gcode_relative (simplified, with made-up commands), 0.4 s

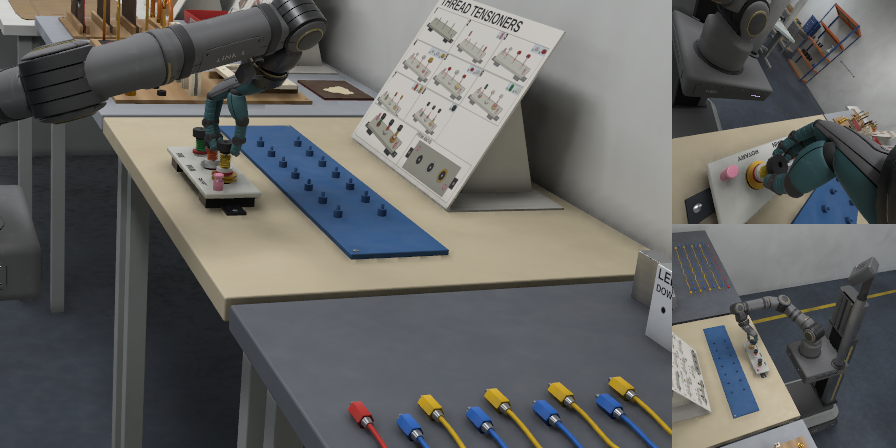R 427 -67 80, 0 1 -100, -47 88 1, 21, tips 13 20 105, 21 54 106, 6 53 106. Base. Camera 35 -1536 470, 34 89 -31, 94 -33 8

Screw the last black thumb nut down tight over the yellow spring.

G91 G1 X-0.5 Y-0.1 Z0.0 A-0.2 B-0.2 C-46.6 S2.5
M100 (thumb) 2.1 15.6 -5.1
M100 (index) -1.6 -7.8 -2.4
M100 (middle) 0.1 -7.6 -2.8
